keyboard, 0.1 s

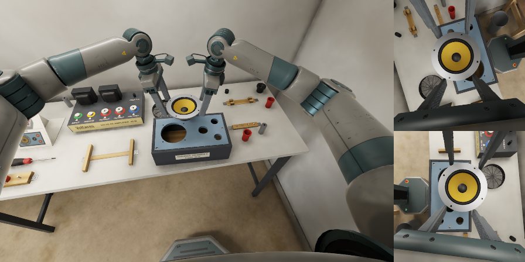R 23 498 525, -19 98 0, 3 0 100, 79. L -129 499 530, 20 98 -1, -3 0 -100, 79. Base. Camera 723, 0 79 62, 100 0 0

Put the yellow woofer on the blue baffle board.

R> a9 f6 s11 e2 x1 L> a9 f7 s7 e2 x1
